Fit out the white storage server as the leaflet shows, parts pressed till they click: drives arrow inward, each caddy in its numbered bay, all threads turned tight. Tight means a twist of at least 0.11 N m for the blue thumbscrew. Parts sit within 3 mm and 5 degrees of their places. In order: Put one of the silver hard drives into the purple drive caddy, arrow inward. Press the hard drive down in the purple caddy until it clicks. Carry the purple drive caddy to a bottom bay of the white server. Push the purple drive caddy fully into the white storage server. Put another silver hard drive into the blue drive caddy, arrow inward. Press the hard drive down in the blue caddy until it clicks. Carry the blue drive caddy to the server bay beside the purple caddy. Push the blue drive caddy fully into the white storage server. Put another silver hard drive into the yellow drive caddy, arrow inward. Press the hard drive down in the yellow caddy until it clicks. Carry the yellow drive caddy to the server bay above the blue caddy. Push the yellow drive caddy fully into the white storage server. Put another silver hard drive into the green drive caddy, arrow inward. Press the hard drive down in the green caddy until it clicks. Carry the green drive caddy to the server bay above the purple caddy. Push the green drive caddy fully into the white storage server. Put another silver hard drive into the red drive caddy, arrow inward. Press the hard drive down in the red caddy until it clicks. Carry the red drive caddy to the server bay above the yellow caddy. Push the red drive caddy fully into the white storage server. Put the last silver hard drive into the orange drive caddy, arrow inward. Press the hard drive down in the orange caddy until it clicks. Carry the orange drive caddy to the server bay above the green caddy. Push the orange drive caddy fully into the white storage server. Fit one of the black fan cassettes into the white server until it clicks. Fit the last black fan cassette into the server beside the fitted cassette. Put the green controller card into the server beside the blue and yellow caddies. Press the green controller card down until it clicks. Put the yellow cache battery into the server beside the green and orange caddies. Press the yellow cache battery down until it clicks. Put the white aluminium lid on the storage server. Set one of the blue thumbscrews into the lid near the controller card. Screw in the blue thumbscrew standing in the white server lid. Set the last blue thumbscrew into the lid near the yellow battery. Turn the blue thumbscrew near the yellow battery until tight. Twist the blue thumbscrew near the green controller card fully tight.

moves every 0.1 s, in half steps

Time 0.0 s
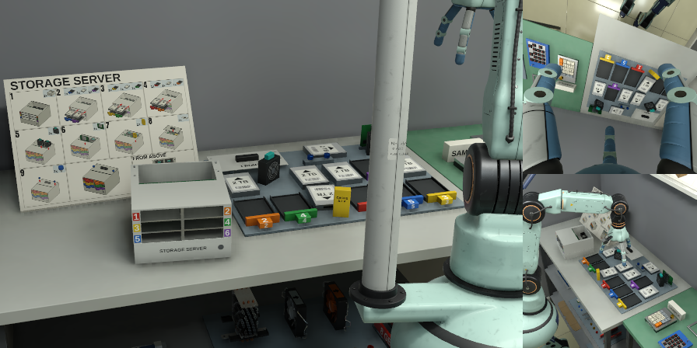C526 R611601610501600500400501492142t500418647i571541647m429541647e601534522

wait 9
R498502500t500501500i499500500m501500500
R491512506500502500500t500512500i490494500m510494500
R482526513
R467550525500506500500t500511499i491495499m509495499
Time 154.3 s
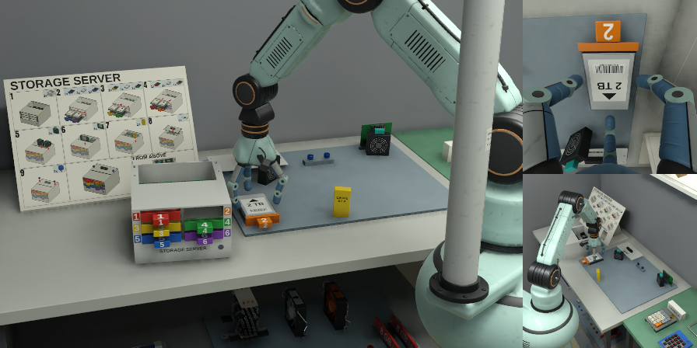C526 R499685600501600500403501525087t500448646i544525647m456526646e549559565

hold
hold
R499500496500486500500t500511500i491495500m504497500
R496498493500468500500
R496498491500448500500t500505500i496498500m504497500
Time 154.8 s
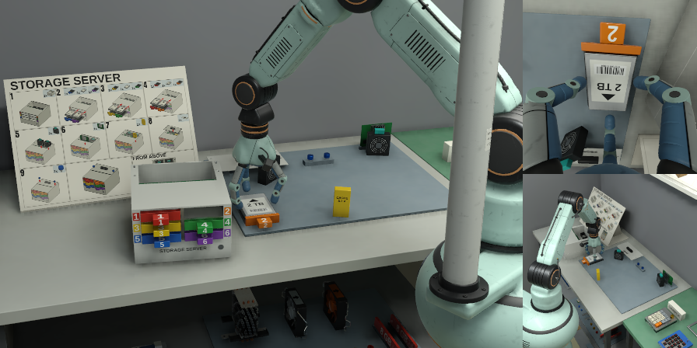C526 R499685600501600500401501514075t500456646i539522647m458524646e548559565

R493498487500436502500t500503500i497498500m504498500
R493498489499446502500m504498500
R496498493498462500500m504498500
R499500496500480500500t500507499i491495498m508495499
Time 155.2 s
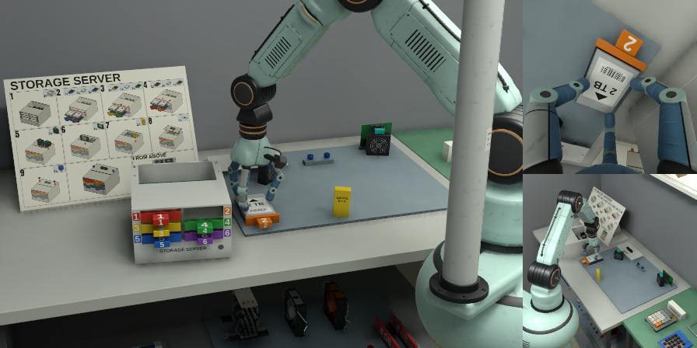C526 R498685597500600500403500474068t500459647i536521647m462522646e548558564

R500502498t500501500i499500500m502499500
R500508500t500499500
R500514500500500500500
R500518500i502501500
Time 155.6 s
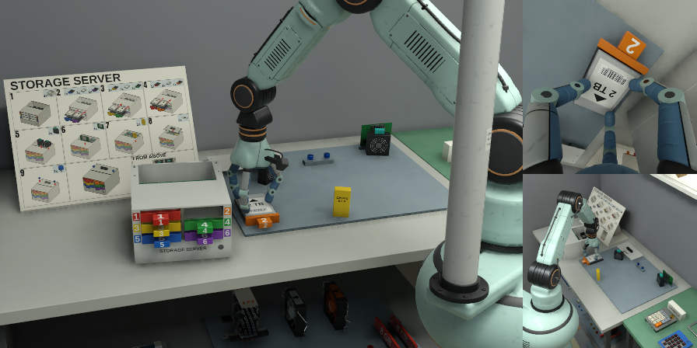C526 R498686597500600500404500471064t500460646i534520646m465520646e548559564

R500524500
R500530500
R500536500t500499501i502501501m499501501
R500536500
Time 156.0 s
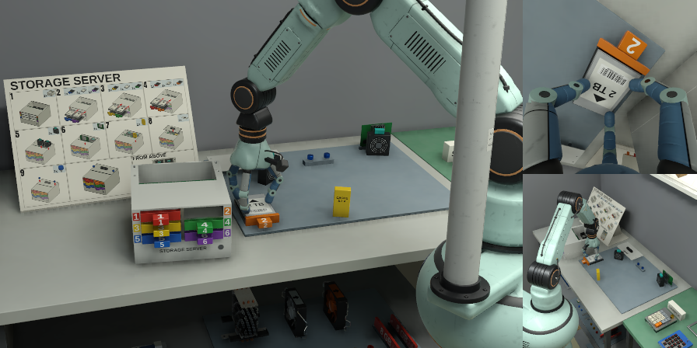C526 R498687597500600501404500471064t500460646i535520645m465520645e547560564

R500534500t500499502m499501502
R500524500i502502502
R500514500i502502503
R500512500m499502502
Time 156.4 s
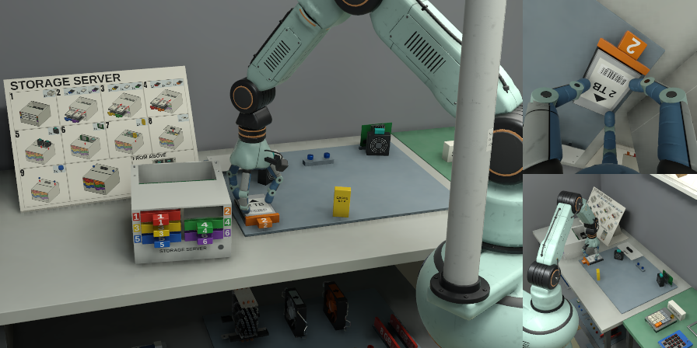C526 R498687597500600501404500471064t500460647i534520646m465520646e547560564

Rt500498501i503502502m498502502
Ri503503502
hold
R500512500t500493500i508505501m494505501
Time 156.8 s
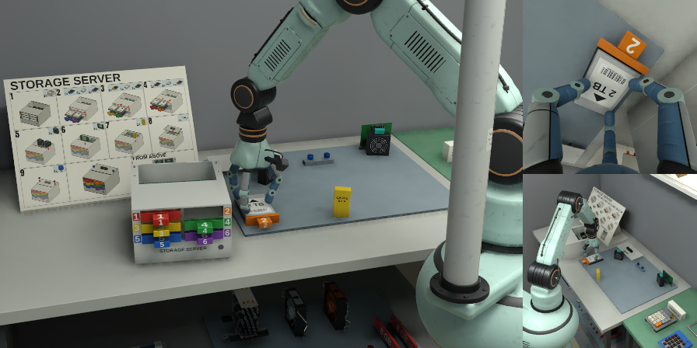C526 R498686597500600500404500471064t500460647i534519647m465520647e548559564

R500502500t500482500i518511500m484510500
R501492498500498498500t500480500i520513500m482512500
R506484490500484500500t500490499i518511498m482511499
R511480479500466500500t500500499i503502499m496502499
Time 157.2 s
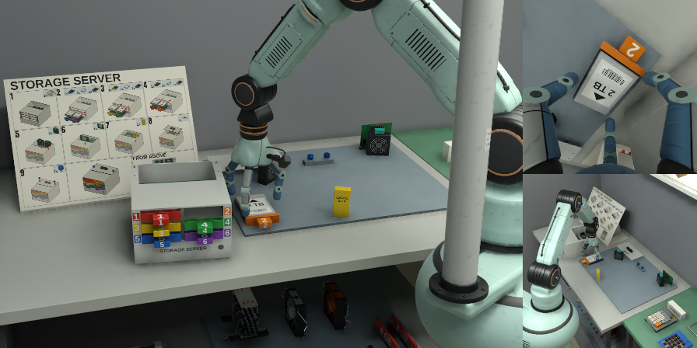C526 R499684596500600500407500463105t500442647i553532647m448531647e549558563

R519488469500450500500t500504499i496497499m503497499
R522500462500440500500t500503500i493496500m506496500
R519504469500450500500
R512506481500468500500i498498500
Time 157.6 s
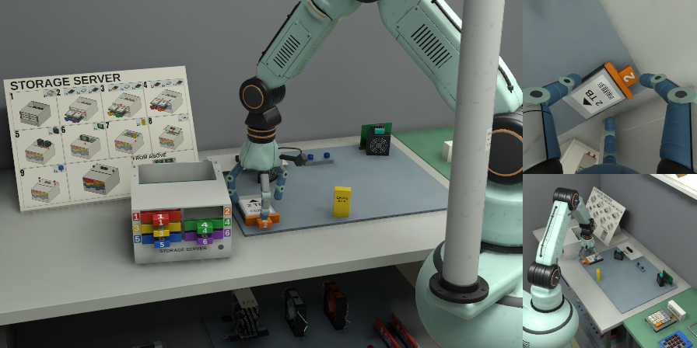C526 R503683589500600500427500431093t500446646i547528646m453527647e551553560

R506504490500484500500
hold
hold
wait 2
R500512498
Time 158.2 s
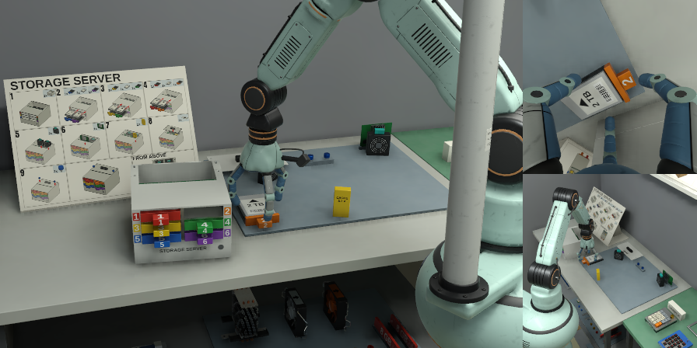C526 R503684588500600500430500428093t500446647i547527646m453527647e551553559

R500522498
R500526498
R500524500
R500514500
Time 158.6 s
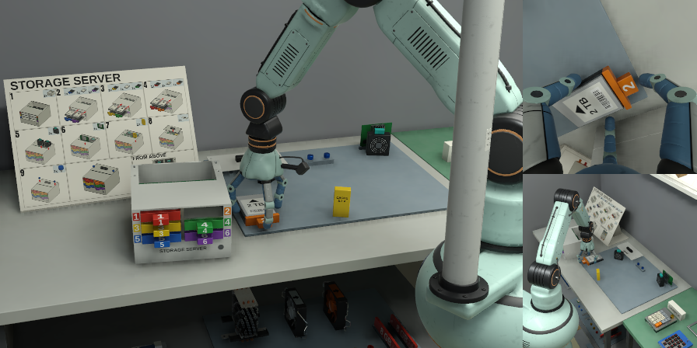C526 R503689588500600500430500428093t500446647i547527646m453527647e548556561

hold
hold
Rt500503500i495497500m504498500
hold
Rt500503500i495497500m504497500
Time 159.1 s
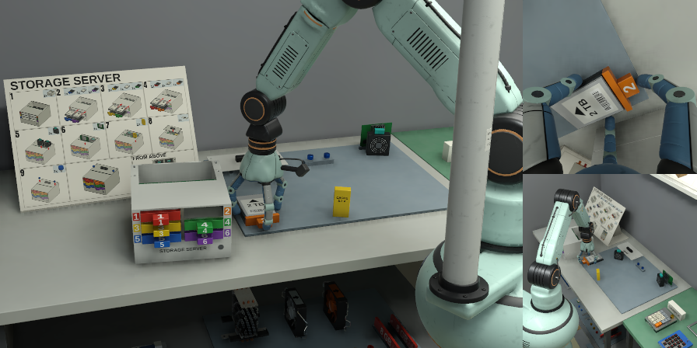C526 R503689588500600500430500428087t500448647i544525646m455526647e548556561

Rt500505500i495498500m504497500
Ri495498500m504497500
Rt500501500i500500501m501500500
Rt500505499i493495499m507496499
Ri492495499m508496499
Rt500506500i491495499m508495499
Rt500507500i490494499m509494499
Rt500508500i489494499m510494499
Rt500509499i488493498m511493498
Rt500509499i487492498m512492498
R500500500t500510499i486492498m513491498
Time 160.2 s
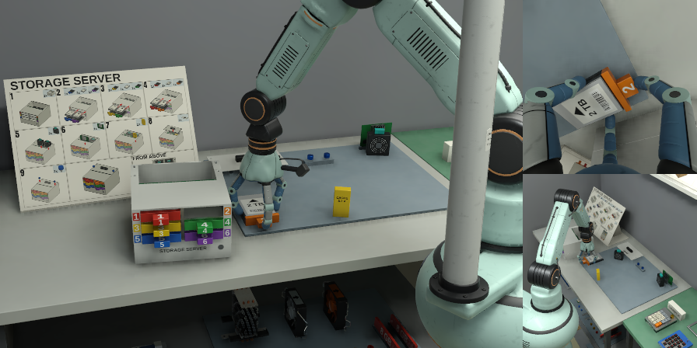C526 R503689588500600500430500428078t500453647i540523647m460524646e548556561

R500490500t500511499i484491497m514491498
R500476500t500512498m515490497
R499462496t500513498i484491496m516490497
R500448490t500514497i485491496m517489496
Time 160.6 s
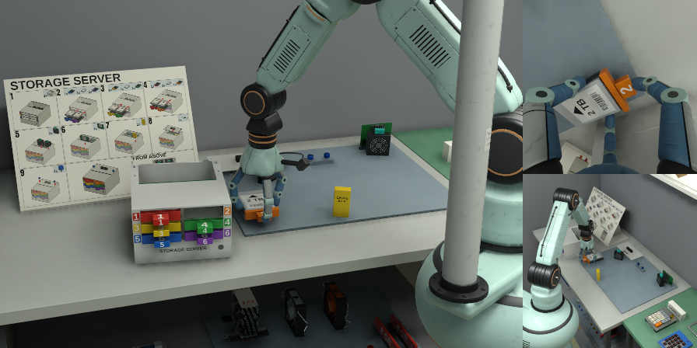C526 R503686588500600500430500428075t500453647i538522646m460523647e550553559

R500434475t500515497i484490496m518488495
R501424461t500516497i483490496m519487495
R499414445502502500500
R498414433
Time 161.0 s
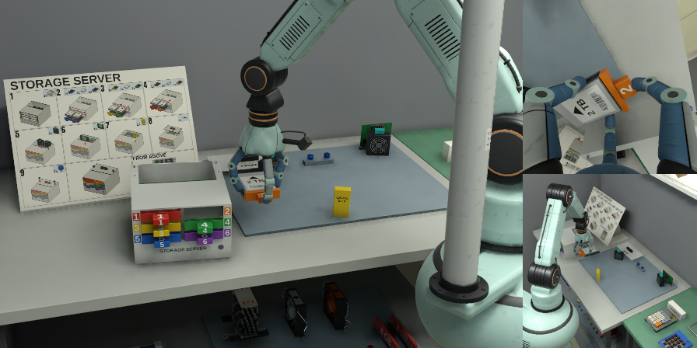C526 R503669579500600501430500429074t500453646i537521646m461523647e558543551

R496428415500502500500
R490448401500504500500
R481468396502504500500
R472482394502504500500m519486495
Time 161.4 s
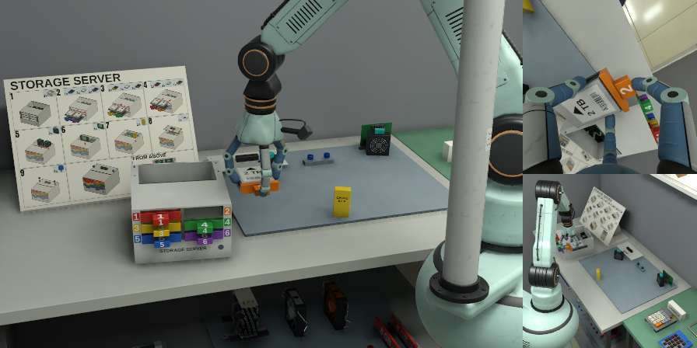C526 R500657559500600502428501431074t500453646i537522646m461523647e564536539

R461490392500504500500
R454498396500506500500
R446502398
R442506405500504502500
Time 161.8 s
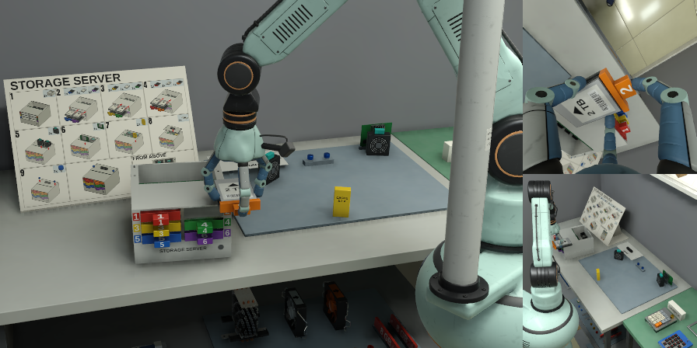C526 R490656536500600503426502433074t500453646i537522646m460523647e558537530

R446528421500504502500
R453548435
R470546460500502500500
R483534480
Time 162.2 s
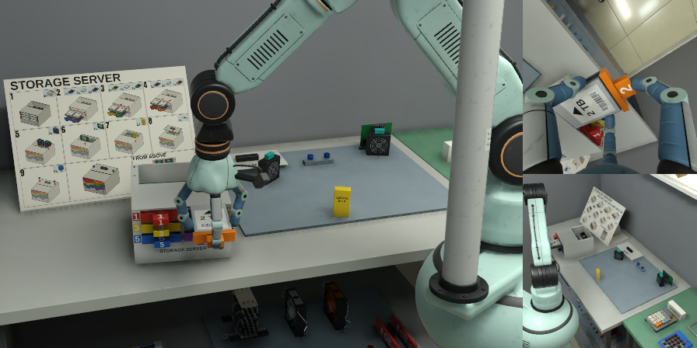C526 R481663522500600504424502435074t500453646i537521646m460523647e548544524

R492516494m519485495
R500504498
R502498500500500502500
hold
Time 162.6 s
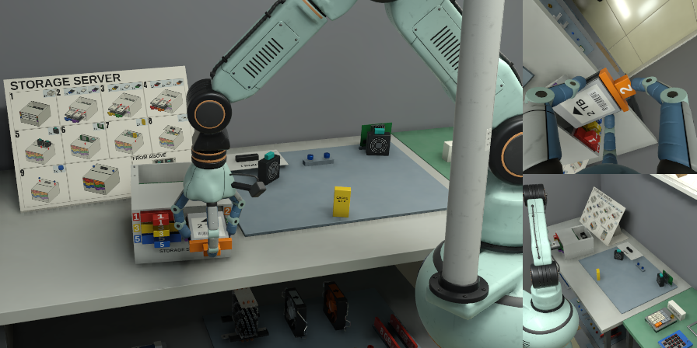C526 R480666521499600504424502435074t500453646i537521646m460523647e546546524

hold
R499498506499500502500
R499496513497498503500
R496496519
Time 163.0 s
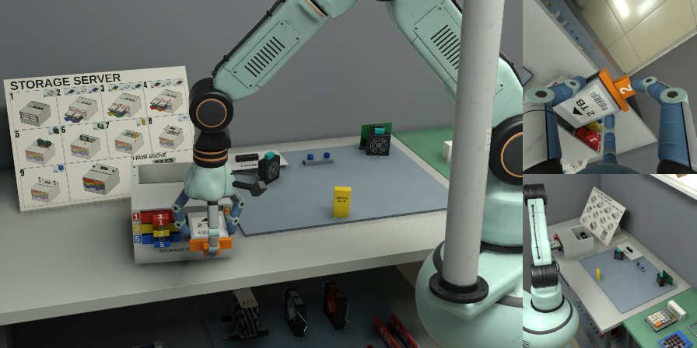C526 R480666522498600502424500435074t500453646i537521646m460523647e547545524

R496498524
R495498528
R494498532
R493498539
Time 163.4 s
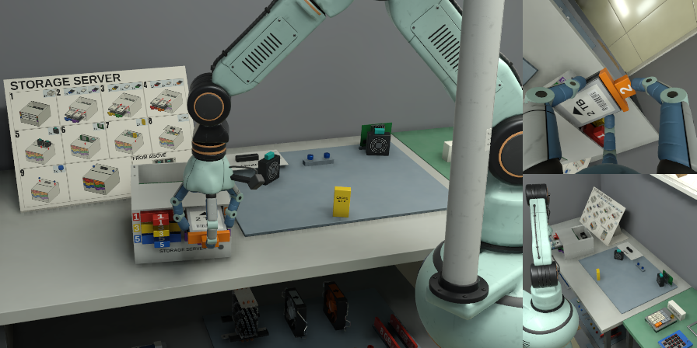C526 R478666528498600502424500435074t500453646i537521646m460523647e546546527

R493500541i484489496m518484495
R493500537
R495498528
R497498515
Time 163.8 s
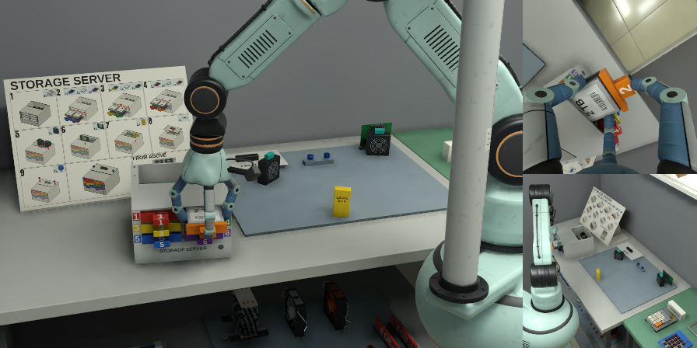C526 R477666536498600502424500435074t500452646i536521646m459522647e546547531

hold
hold
hold
R500500500500500500500t500509499i492495498m510493498
Rt500501500i500500501m501500500
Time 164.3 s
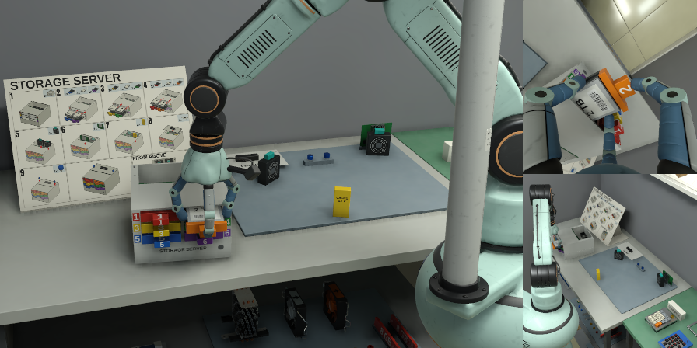C526 R477666536498600502424500435075t500452647i537521646m459522647e546547531

Rt500498500i502501500m498501500
Rt500496500i503502500m497502500
Rt500491500i511507500m492504500
Rt500491500i511506500m492505500
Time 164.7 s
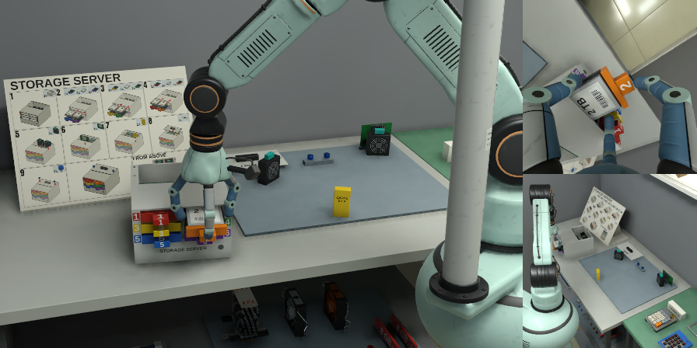C526 R477666536498600502424500435089t500445647i543525647m454525647e546547531

Rt500496500i508505500m495504500
Rm499502500
R502500493t500502500i501500500
R504502483
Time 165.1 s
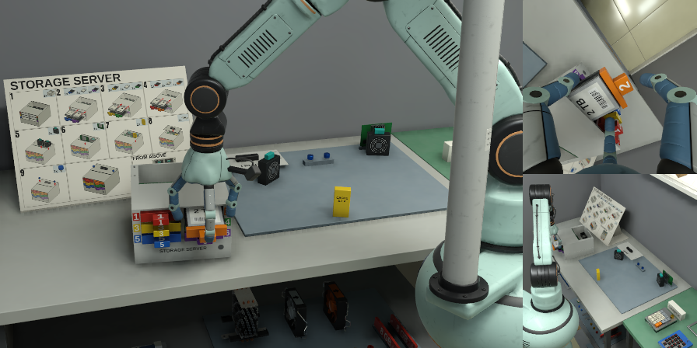C526 R477666535498600502424500435096t500443647i548528647m451528647e546547531

R507504463
R511506442
R513508429
R513512429
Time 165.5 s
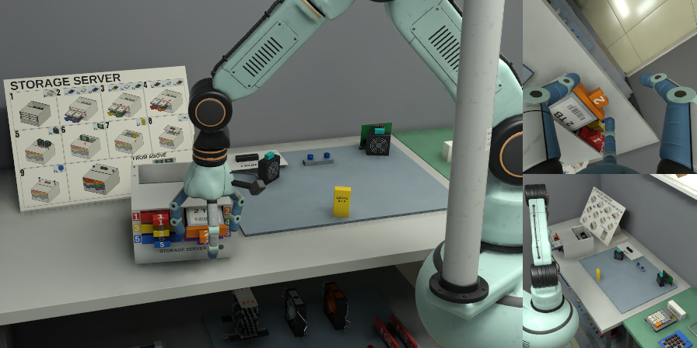C526 R479667524498600502424500435096t500444647i549528647m451528647e546546526

R502512440500498500500
R483510457500492500500
R465508474498486500500
R449504484498480499500
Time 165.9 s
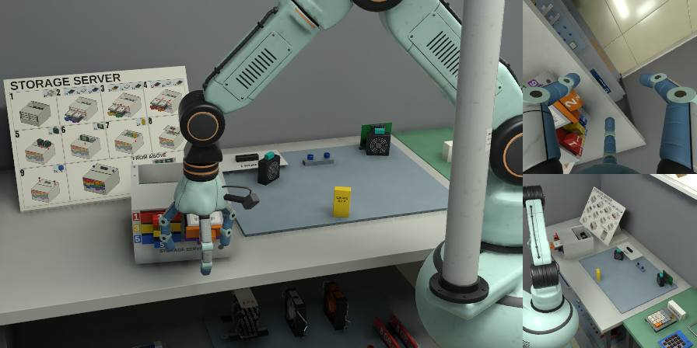C526 R475669514498600502430500429096t500444647i549528647m451528647e543549521

R453500495500482500500
R476496510
R493492522
R496490526
